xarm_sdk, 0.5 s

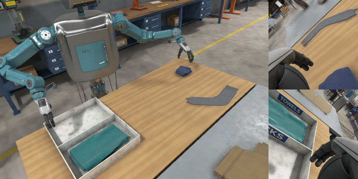R 449 -342 931, 0 0 -100, 100 0 0, 59, tips 15 10 125, 21 84 126, 4 84 125. L 219 703 926, 0 0 -100, -95 -31 1, 96, tips 15 12 123, 21 -106 124, 4 -106 126. Base. Camera 1301 -170 1594, -77 29 -57, 41 91 -8
right.set_servo_cartesian([449.3, -341.8, 930.7, 180.0, 0.0, 90.2])
right.set_gripper_position(527)
right.move_thumb(15.0, 9.7, 124.6)
right.move_index(21.4, 84.0, 125.6)
right.move_middle(3.9, 84.3, 125.3)
left.set_servo_cartesian([218.9, 702.8, 926.2, 179.7, -0.1, -71.9])
left.set_gripper_position(850)
left.move_thumb(14.8, 11.7, 122.9)
left.move_index(21.4, -105.9, 123.9)
left.move_middle(4.1, -106.0, 125.6)
base.move(0.0, 0.0, 0.0)

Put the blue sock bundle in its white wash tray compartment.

right.set_servo_cartesian([449.0, -341.8, 931.0, 180.0, 0.0, 90.2])
right.set_gripper_position(529)
right.move_thumb(15.1, 9.2, 124.6)
right.move_index(21.4, 84.4, 125.6)
right.move_middle(3.9, 83.9, 125.3)
left.set_servo_cartesian([218.9, 709.3, 856.8, 180.1, 0.2, -71.4])
left.move_thumb(14.9, 11.1, 123.3)
left.move_index(21.4, -106.0, 123.9)
left.move_middle(4.2, -106.3, 125.6)
